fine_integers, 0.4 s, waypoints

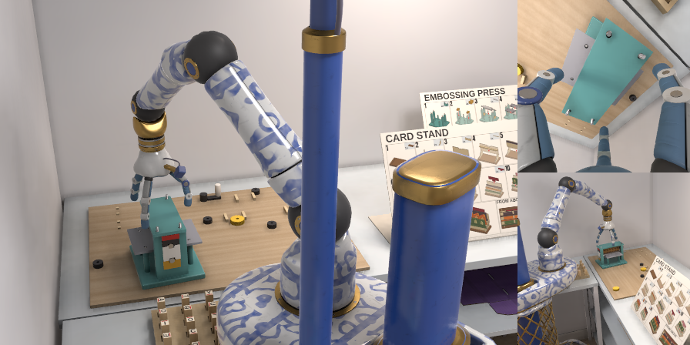R 554 -12 170, -1 0 -100, 46 89 -1, 142, tips 0 -71 146, 72 41 146, -72 42 146. Base. Camera -630 857 935, 63 -65 -43, -72 -70 -1
55446,-1161,17035,-7444,-30480,78,14210,0,-7098,14633,7185,4145,14578,-7178,4223,14633,0,0,0

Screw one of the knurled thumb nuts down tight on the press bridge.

55480,-1157,18509,-7450,-30476,74,14155,0,-7095,14635,7124,4167,14613,-7122,4245,14626,2,-9,-2
